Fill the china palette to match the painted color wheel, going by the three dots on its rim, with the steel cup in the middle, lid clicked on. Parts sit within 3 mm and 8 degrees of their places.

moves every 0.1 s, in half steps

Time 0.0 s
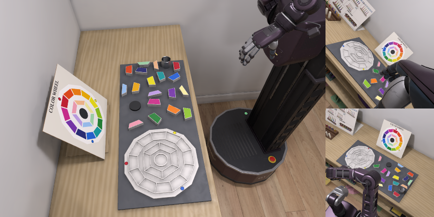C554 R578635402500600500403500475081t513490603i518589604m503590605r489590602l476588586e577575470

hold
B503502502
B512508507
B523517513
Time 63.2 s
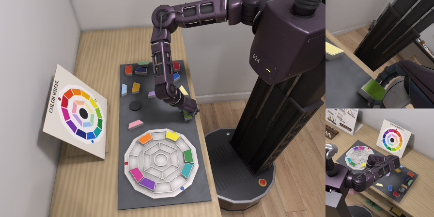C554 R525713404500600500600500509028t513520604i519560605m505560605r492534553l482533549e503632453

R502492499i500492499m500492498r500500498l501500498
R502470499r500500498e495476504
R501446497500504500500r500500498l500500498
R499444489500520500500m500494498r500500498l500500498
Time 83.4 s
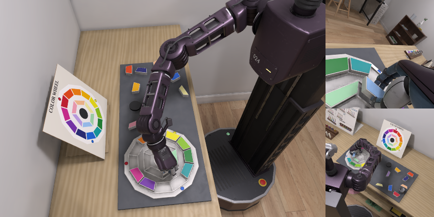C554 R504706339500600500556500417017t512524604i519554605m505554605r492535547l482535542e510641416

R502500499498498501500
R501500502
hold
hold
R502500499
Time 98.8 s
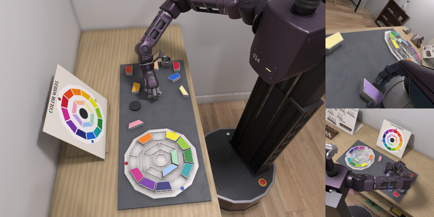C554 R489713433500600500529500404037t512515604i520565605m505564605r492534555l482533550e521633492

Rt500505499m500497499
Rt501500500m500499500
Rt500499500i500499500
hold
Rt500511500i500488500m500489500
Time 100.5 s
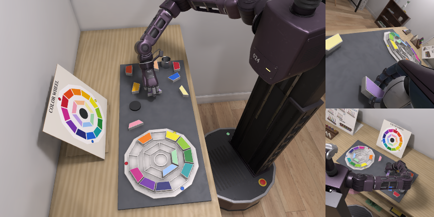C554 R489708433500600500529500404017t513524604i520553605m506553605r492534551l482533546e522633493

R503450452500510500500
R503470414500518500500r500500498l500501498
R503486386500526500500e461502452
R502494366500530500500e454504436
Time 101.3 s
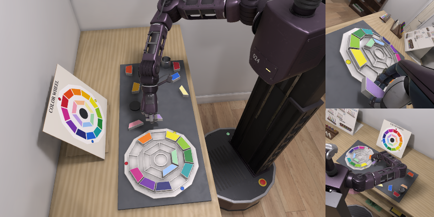C554 R490703389500600500495500400017t513524604i520553605m506553605r492535548l482535543e509632472

R504500361498530501500t502513496r499501499
R504500361500530500500
R505500362500532500500
R504498361501534502500
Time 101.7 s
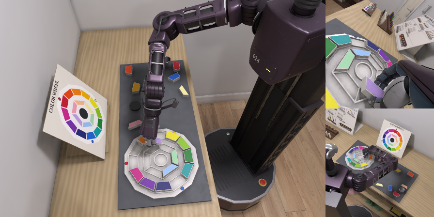C554 R490703362501600500475501403017t513524604i520553605m506553605r491535547l482535543e504637450

R504498361499532503500
R504506374499528503500e517522379
R504522403499522503500
R503524441501516502500
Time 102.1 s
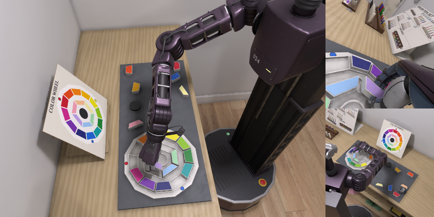C554 R491705340500600500459500409017t513524604i520553605m506553605r491535547l482535543e507642427

R501516475
hold
hold
R503500501498500501500
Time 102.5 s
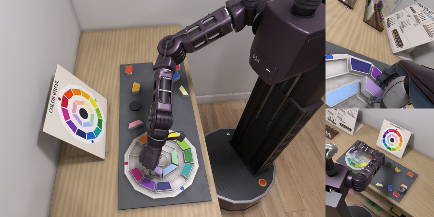C554 R491706338500600500457500410017t513524604i520553605m506553605r491535547l482535543e509643423

hold
hold
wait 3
R501498502
hold
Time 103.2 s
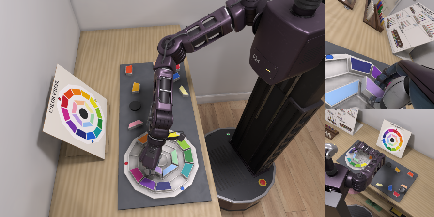C554 R491707339500600500457500410017t513524604i520553605m506553605r491535547l482535543e509644424

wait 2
R502500499
R502504499
R501510497
R501512497500502500500
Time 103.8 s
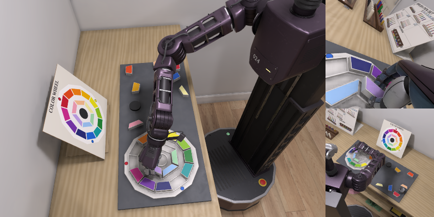C554 R490707339500600500457500410017t513524604i520553605m506553605r491535547l482535543e509644424

R502512499
R504510500
R504512500
R502512499
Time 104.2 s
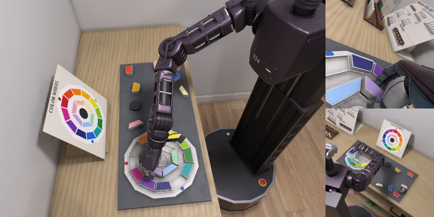C554 R490710339500600500457500410017t513524604i520553605m506553605r491535547l482535543e510645423

R502512499
R504510498
hold
hold
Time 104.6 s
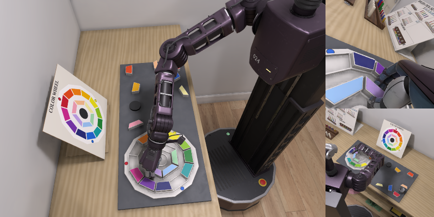C554 R490712339500600500457499410017t513524604i520553605m505553605r491535547l482535543e510646423

R502498499
hold
hold
hold
hold
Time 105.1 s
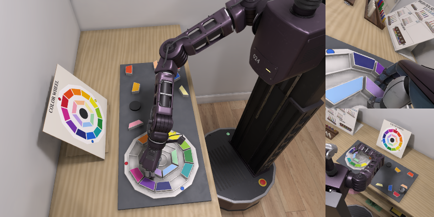C554 R490711339500600500457500410017t513524604i520553605m506553605r491535547l482535543e510646423

hold
R502500499t500508498i500496499m499496499
R502502499t500501500i500499500m500499500
Rt500498500i500502500m500502500
R503500501t500497500i500504500m500504500
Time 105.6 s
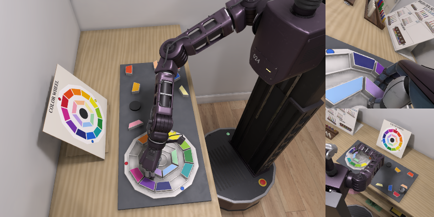C554 R490711339500600500457500410020t513521604i520554606m505554605r491535547l482535543e510646423

R503486501t500493500i500510500m500510500r500500501l500500501
R500470504500498500500t500493500i500508500m500511500r500498503l500499503
R492460528500484500500t500496500m500507500r500499505
R478466561502470499500m500502500r500499503l501498504
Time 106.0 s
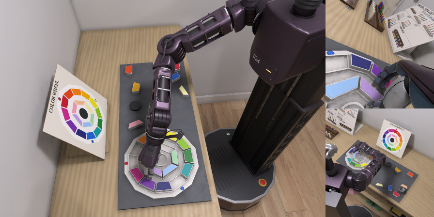C554 R489706342500600500462500407035t513515604i520563606m505564605r491534551l482534546e508644426

R465478597502454499500r500500502l500500503
R455490619500444500500r500500502
R451496630500438500500m500499500l500500501
R451500633500436500500r500500502l500500501
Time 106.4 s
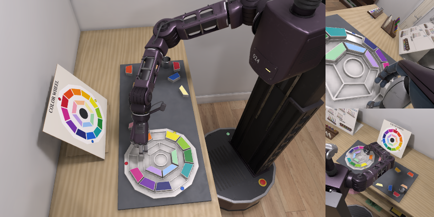C554 R480705364499600501497501400035t513516604i520563605m505563605r491534553l482534548e505639443

R450500635499432498500r500500502
R450500631499434498500
R458514611499444498500l501500501
R470528581500460500500r500500501
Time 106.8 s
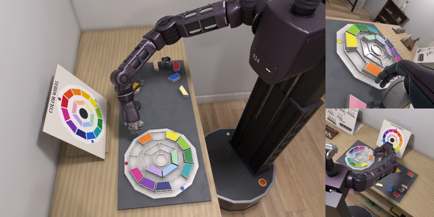C554 R472705386500600500533500406035t513516604i520563605m505563605r491534555l482534549e506642451

R487528546500476500500
Rl500499501
hold
hold
hold
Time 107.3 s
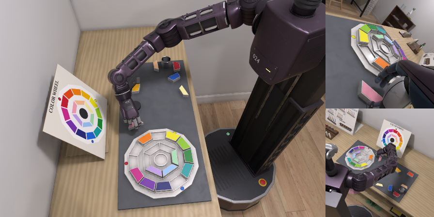C554 R470709392500600499543500410035t513516604i520563605m505563605r491534556l482533550e507644449

R501518497
R499532498
R501528497
R502512499
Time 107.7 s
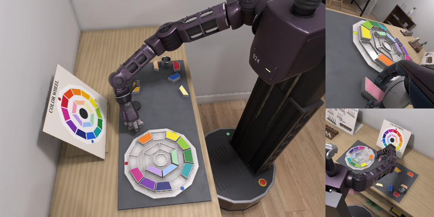C554 R469713391500600500543500410035t513516604i520563605m505563605r491534556l482533550e507646446

hold
hold
hold
Rt500511500i500488500m500489500
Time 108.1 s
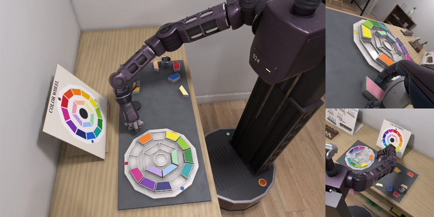C554 R469714391500600500543500410035t513516604i520563605m505563605r491534556l482533550e507647446

hold
Rt500511500i500489499m500489500
Rt500501500i500497499m500495500
R502498499t500504499i499497499m500499499l500500499
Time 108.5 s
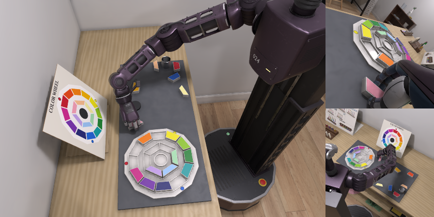C554 R469714391500600500543500410019t513522605i521553605m505553606r491534556l482533550e507646446

Rt501509497i499495499m500497498r500500498l501500498
Rt501515495i499493498m500496497
Rm500495498r500500497l501500498
Ri499491497m499493497l501500498
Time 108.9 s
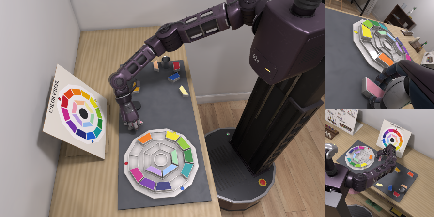C554 R469714391500600500543500410017t512524604i521553606m506554605r491534553l482533548e507646446

R502496499r500500498
R502480499t502513497r500500498l500500498
R502454499e489472523
R505444491500512500500i498492498m500494498r500500498l500500498
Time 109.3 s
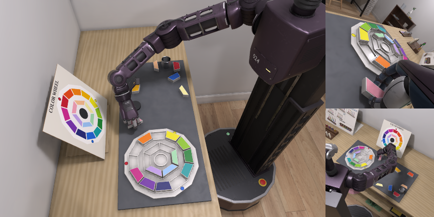C554 R469708391500600500542500409017t513523604i521552605m505553605r492533551l482533546e507644448

R510450475502532499500
R518470458502556499500t502514496r500500498l500501498
R521484443500576500500
R525494437498582501500e494474520
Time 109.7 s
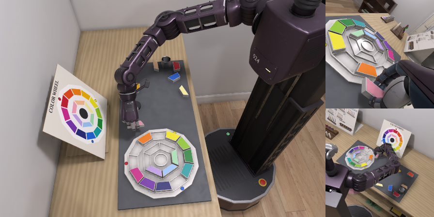C554 R471703385500600501512501401017t513523604i520553606m505553605r492533549l482534544e506640456

R525498437498580501500r500501499l500501499e491474500
R522498440498574501500e493486486
R523498442498574501500
R522498440498576501500
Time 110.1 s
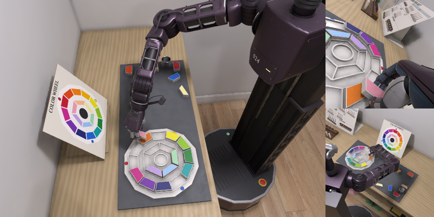C554 R476703373500600501462501408017t513523604i520553606m505553605r492534548l482534543e505637454

R521498437498582501500r500501499l500501499
R521496432498590501500
R523498429499594503500
R524498426501598502500e524538380
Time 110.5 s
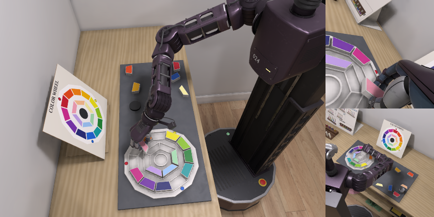C554 R480703359500600500414500449017t513523604i520553606m505553605r492535547l482535542e507645441

R524504431501592502500r500501499e523514373
R521516446501572502500e521494388
R515524466501548502500e517490416
R508516485502526499500e510492457
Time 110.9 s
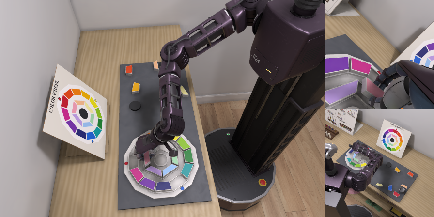C554 R483706350500600500400500490017t513523604i520553606m505553605r492536547l482535542e511646420

hold
hold
hold
R502500499
R502504499
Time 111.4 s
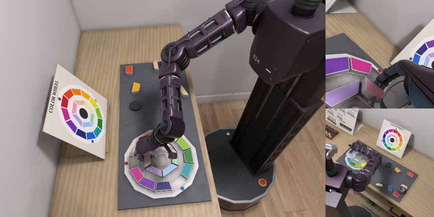C554 R483706350500600500400500492017t513523604i520553606m505553605r492536547l482535542e512646418

R500508500501504502500e503498496
R500510500e503496492
R500510500500504500500e501494493
R502512499e502498495
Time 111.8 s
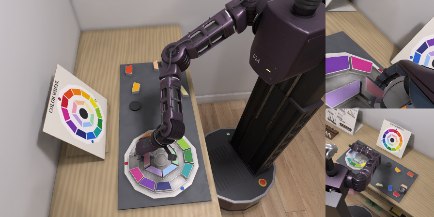C554 R483708350500600500400500494017t513523604i520553606m505553605r492536547l482535542e512646417

R502512499e501498497
R502512499
R502512499
R502510499
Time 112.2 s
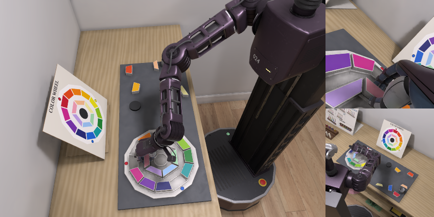C554 R483711349500600500400500495017t513523604i520553606m505553605r492536547l482535542e513646416

hold
hold
R503504501t501510498i499495499m500496499
Rt500503500i500498500m500499500
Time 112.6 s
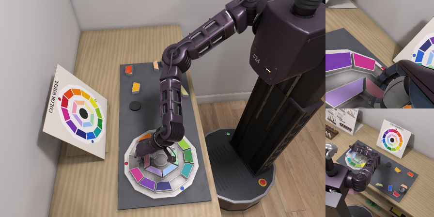C554 R483712349500600500400500494017t513523605i520552606m505553605r492536547l482535542e513646416

Rt500499500i500501500m500501500
R502502499500500500500t500497500i500504500m500504500
R502486499t500495499i500507499m500506500
R502466504t500483499i500518499m500520500r500499501l500499501e485472510
